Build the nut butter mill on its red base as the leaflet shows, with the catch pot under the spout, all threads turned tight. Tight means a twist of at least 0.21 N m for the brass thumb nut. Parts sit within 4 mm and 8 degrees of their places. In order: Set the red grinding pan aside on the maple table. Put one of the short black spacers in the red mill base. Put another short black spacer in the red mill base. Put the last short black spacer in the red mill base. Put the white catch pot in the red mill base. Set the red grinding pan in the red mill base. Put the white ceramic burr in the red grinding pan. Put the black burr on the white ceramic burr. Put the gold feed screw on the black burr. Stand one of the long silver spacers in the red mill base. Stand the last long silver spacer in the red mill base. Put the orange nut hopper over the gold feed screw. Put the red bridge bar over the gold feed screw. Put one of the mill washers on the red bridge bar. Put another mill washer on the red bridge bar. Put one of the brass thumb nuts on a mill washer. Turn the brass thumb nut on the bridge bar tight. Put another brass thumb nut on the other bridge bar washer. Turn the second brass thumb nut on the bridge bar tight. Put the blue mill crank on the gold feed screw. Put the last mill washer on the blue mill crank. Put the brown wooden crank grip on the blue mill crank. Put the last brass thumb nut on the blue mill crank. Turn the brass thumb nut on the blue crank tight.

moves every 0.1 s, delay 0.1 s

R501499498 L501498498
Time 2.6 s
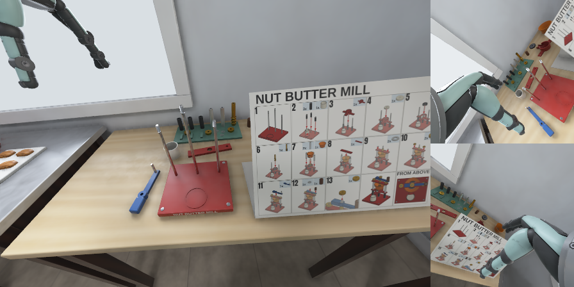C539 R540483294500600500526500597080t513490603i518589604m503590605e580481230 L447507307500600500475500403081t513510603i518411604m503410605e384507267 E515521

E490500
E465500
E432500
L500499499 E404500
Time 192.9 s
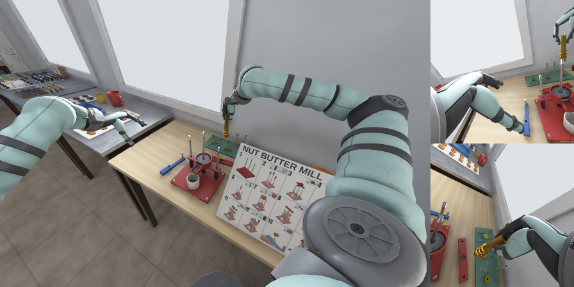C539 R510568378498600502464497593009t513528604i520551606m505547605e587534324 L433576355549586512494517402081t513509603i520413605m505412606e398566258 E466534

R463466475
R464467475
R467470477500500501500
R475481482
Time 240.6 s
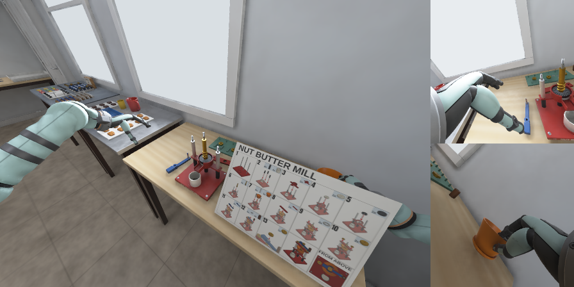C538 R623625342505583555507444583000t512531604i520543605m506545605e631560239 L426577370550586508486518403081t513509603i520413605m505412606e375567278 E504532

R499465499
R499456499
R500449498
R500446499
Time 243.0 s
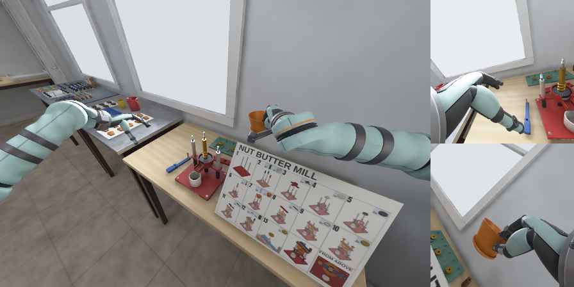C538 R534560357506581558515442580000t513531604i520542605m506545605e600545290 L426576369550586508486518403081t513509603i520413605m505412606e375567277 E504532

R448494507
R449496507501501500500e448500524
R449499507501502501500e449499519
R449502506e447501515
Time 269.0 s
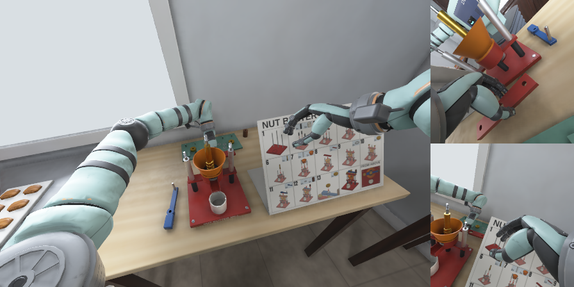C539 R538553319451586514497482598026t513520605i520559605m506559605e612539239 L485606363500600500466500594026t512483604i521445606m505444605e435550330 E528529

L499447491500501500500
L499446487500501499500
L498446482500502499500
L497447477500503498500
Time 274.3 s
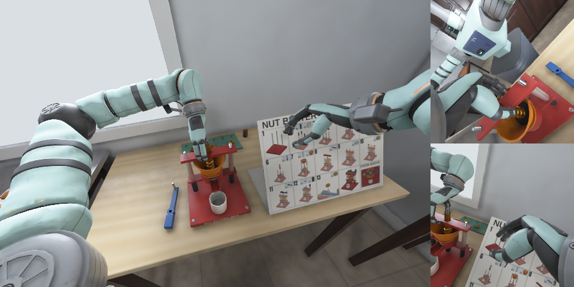C539 R538553319451586514497482598026t513520605i520559605m506559605e612539239 L481573331507600501478500598027t513484605i520445605m506444605e412534321 E528529

Lt500501500i500499500m500499500
Lt500501500
Lt500501500i500498500m500498500
Lt500502500i500498500m500498500
Lt500505500i500493500m500493500
Lt500508500i500488500m500489500
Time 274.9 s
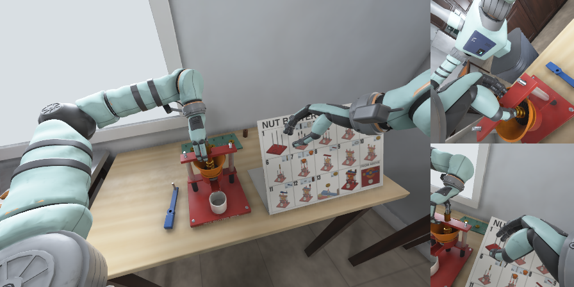C539 R538553319451586514497482598026t513520605i520559605m506559605e612539239 L481573331507600501478500598032t513487605i520442605m506442605e412534321 E528529

Lt500505500
Lt500501500
hold
Lm499499500
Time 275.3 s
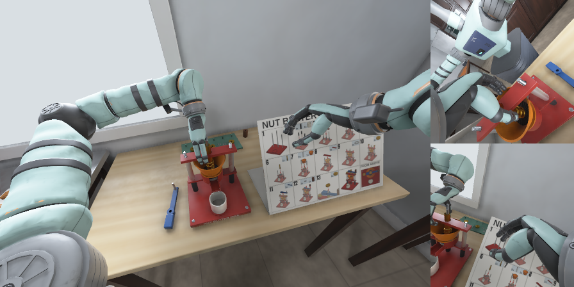C539 R538553319451586514497482598026t513520605i520559605m506559605e612539239 L481573331507600501478500598048t513491605i520431605m505431605e412534321 E528529

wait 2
L500489499
L500477499
L501465498
L501458498501499500500
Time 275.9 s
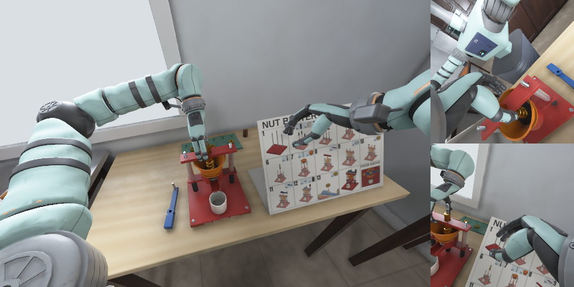C539 R538553319451586514497482598026t513520605i520559605m506559605e612539239 L481566331507600501478500598048t513491605i520431605m505431605e413531321 E528529

L501457498504496503500
L501460498507493505500
L501467498510491506500
L501474498512490508500
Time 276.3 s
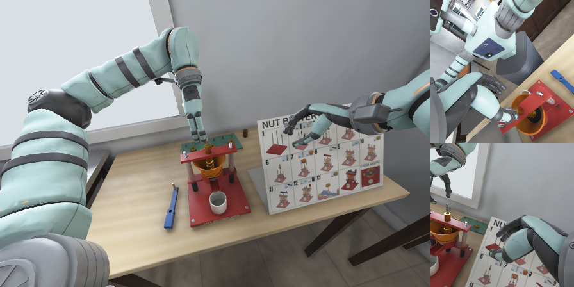C539 R538553319451586514497482598026t513520605i520559605m506559605e612539239 L481551331503600507473494596048t513491605i520431605m505431605e415526320 E528529

L501476498513489508500
L501477498513489508500
L501478498512490508500
L502480498511491507500
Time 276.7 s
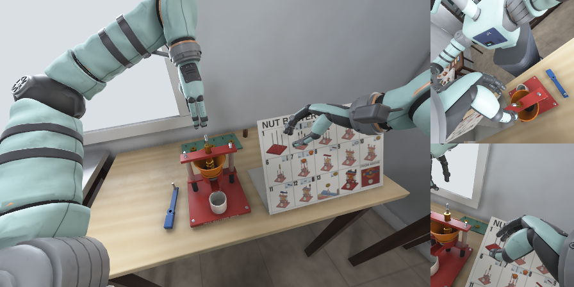C539 R538553319451586514497482598026t513520605i520559605m506559605e612539239 L481540332489596525460472587048t513491605i520431605m505431605e417519318 E528529

L501486499509493505500
L500492499506496503500
L500496498
hold
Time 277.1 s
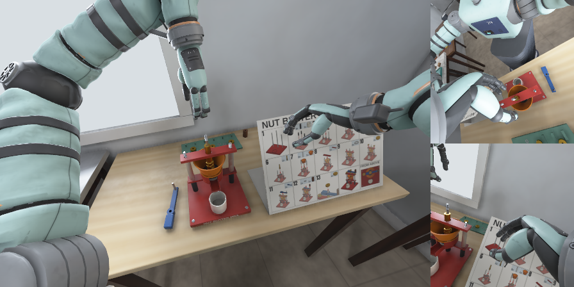C539 R538553319451586514497482598026t513520605i520559605m506559605e612539239 L481534332478591536454458578048t513491605i520431605m505431605e419514317 E528529

L500498499500500500500
hold
hold
L501499498500501499500e500498499
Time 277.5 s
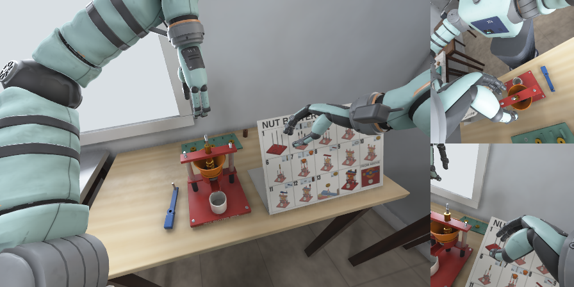C539 R538553319451586514497482598026t513520605i520559605m506559605e612539239 L481534332478591536454457578048t513491605i520431605m505431605e420514317 E528529

L503500498500503497500e499499499
L506500497499505494500
L511501495499508491500e500503502
L515501494499510487500e498503501
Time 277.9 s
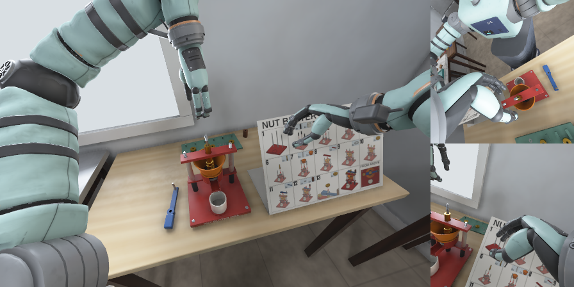C539 R538553319451586514497482598026t513520605i520559605m506559605e612539239 L483534332484592537455460580048t513491605i520431605m505431605e419514317 E528529

L520499491497512483500e497504501
L524496488496513479500e496506501
L528492484495512474500e494507501
L532486481494511470500e493508501
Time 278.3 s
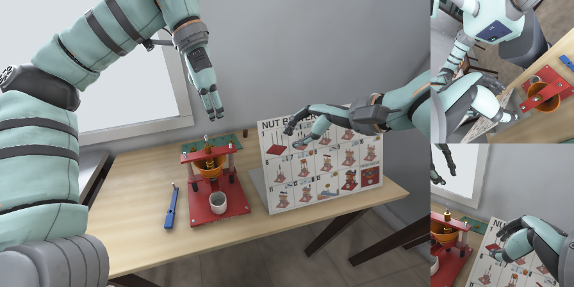C539 R539554319451586514497482598026t513520605i520559605m506559605e612539239 L492534328513593533462474589048t513491605i520431605m505431605e417515317 E528529

L534477479492508467500e493507500
L534469478489505464500e492508500
L532460480486501462500e491510500
L528452485484496461500e490509499
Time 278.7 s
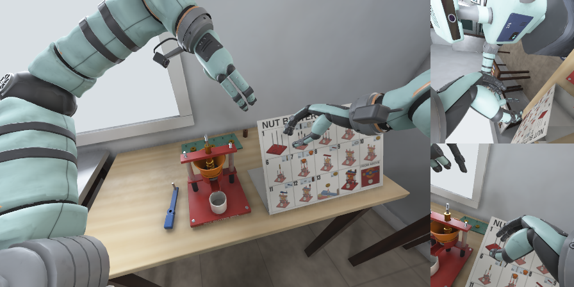C539 R538554319451586514497482598026t513520605i520559605m506559605e612539239 L509525319558579518467502594048t513491605i520431605m505431605e414518317 E528529

L522446493481490462500e490510499
L515443503477485464500e491509499
L508446515474481468500e490509498
L502454527473478473500e491508498
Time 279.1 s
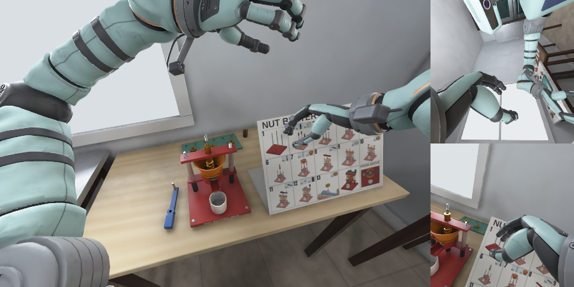C539 R539554319451586514497482598026t513520605i520559605m506559605e612539239 L520502316590541512468546583048t513491605i520431605m505431605e409522316 E528529

L496466537471475479500e491509498
L491480543470473485500e492510499
L487495544470472491500e491509498
L484509542470473497500e493507498
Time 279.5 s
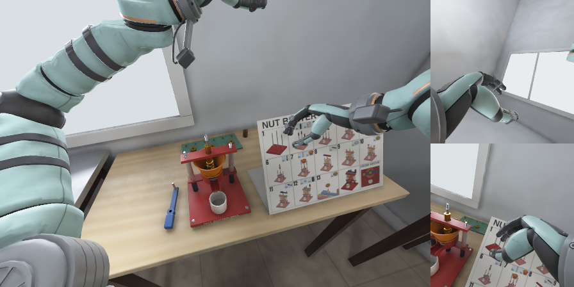C539 R539554319451586514497482598026t513520605i520559605m506559605e612539239 L519487332592522533465584541048t513491605i520431605m505431605e405524314 E528529

L483523537471475503500e493507498
L482532530473477506500e494505497
L481537523476480509500e496505498
L481538515479483512500e496504498
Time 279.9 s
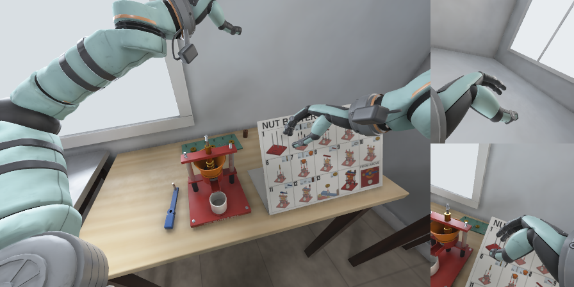C539 R539554319451586514497482598026t513520605i520559605m506559605e612539239 L511496350575542551458590488048t513491605i520431605m505431605e401527312 E528529

L482536508481486513500e496502498
L484532502484489513500e498501499
L486527499487492512500e498502500
L488521497490494510500e498502500
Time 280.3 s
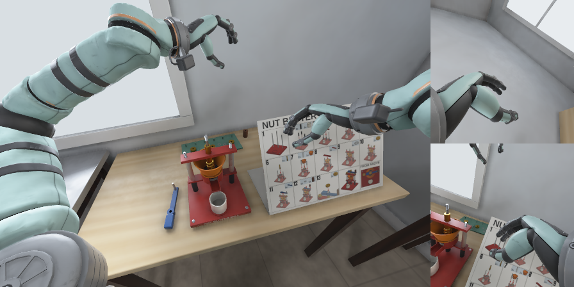C539 R539553319451586514497482598026t513520605i520559605m506559605e612539239 L502514355554568549450573454048t513491605i520431605m505431605e399528311 E528529

L491514497494496507500e500501500
L496507498497498504500
L499502498
hold
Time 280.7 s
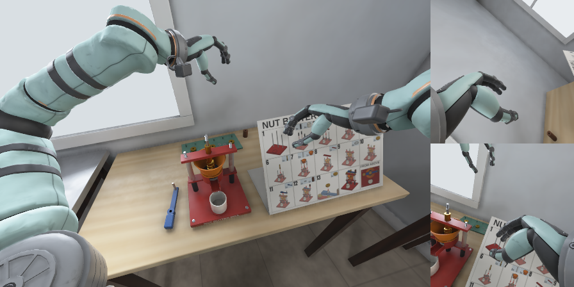C539 R539554319451586514497482598026t513520605i520559605m506559605e612539239 L498521354543578545446562444048t513491605i520431605m505431605e398528310 E528529

L500498498
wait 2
Lt500502500i499497501m500504499
Lt500508501i497490501m499515491
Lt500514500i495485500m499527477
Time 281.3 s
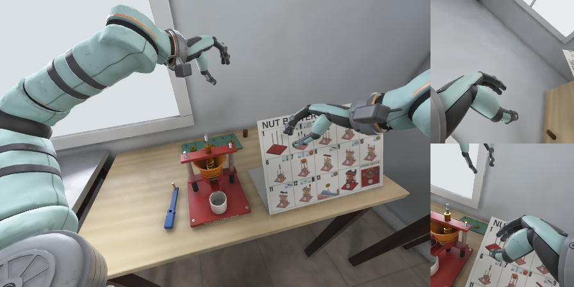C539 R539553319451586514497482598026t513520605i520559605m506559605e612539239 L498522354543579545445562443048t513492605i520430606m505431605e398528310 E528529

Lt500516498i495485497m500527467
Li497490498m499517469
Li497495498m500507483
Lm501502494
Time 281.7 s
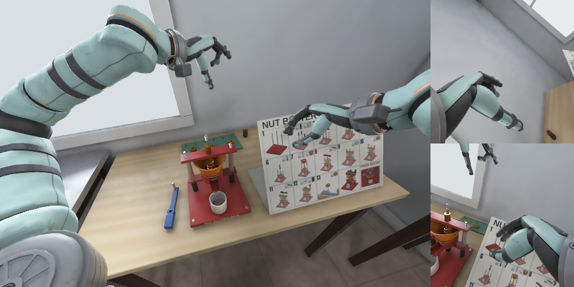C539 R539553319451586514497482598026t513520605i520559605m506559605e612539239 L498522354543579545445562443057t512507604i515413604m504462572e398528310 E528529

Lt500502500m501500495
hold
Li499500500
hold
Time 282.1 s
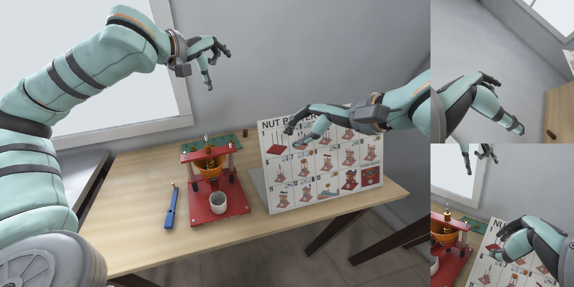C539 R539553319451586514497482598026t513520605i520559605m506559605e612539239 L498522354543579545445562443061t512511603i513411604m505463563e398528310 E528529

hold
hold
L500507503498498501500t500494501i500509500
L499517508496495502500t500490499i500515492
L499527513494492502500t500487495i500516488
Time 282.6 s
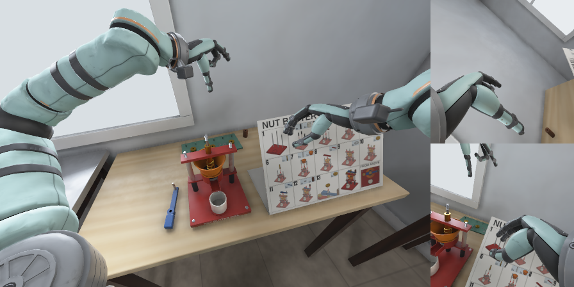C539 R539553319451586514497482598026t513520605i520559605m506559605e612539239 L498524356541580544446560441056t512509603i513417604m505463562e398528310 E528529

L499536517492490503500t500490494i500511488
L498542521491489504500t500492493i501510494
L497545522490488504500i501510498
L497545522490488504500i501505500
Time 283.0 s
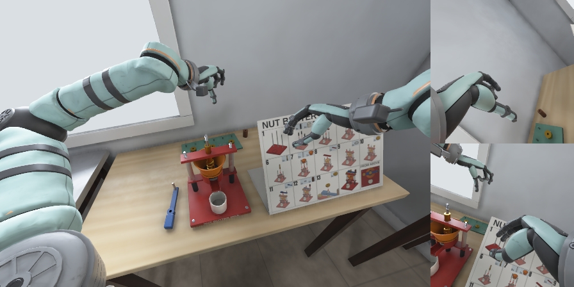C539 R539553319451586514497482598026t513520605i520559605m506559605e612539239 L497544365529588538455547424029t513491603i513436592m505463562e402533315 E528529

L498545522490488504500t500501489i501505500
L498546522490488504500t500493493
L497546523490487504500t501490495
L497546523490487504500t501489498
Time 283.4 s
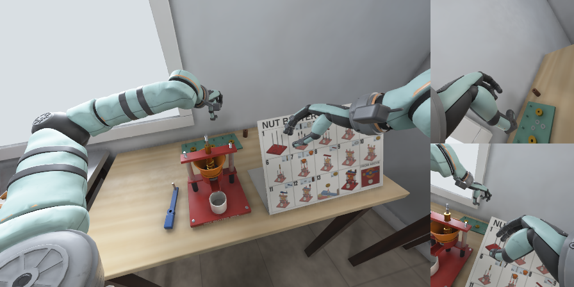C539 R539553319451586514497482598026t513520605i520559605m506559605e612539239 L495565376518595527468532411023t513487592i514441592m505463562e408540321 E528529

L498545522490488504500t500499499i500503499
L498546523490488505500t500503500i500501500e522516512
L497546523491488505500t500499500
L497545522491488504500
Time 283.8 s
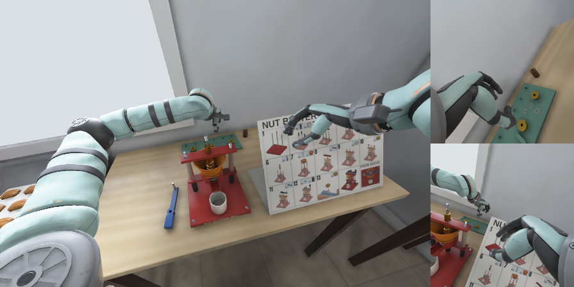C539 R539554319452586514497482598026t513520605i520559605m506559605e612539239 L494584385509598516482517403020t513486591i514442591m505463562e415546325 E528529

L498545522491488504500t501496500i500499500
L498542520491489504500t500498499i500502499
L498536516493490503500t501498500i500499500
L499527509496494501500t500498500
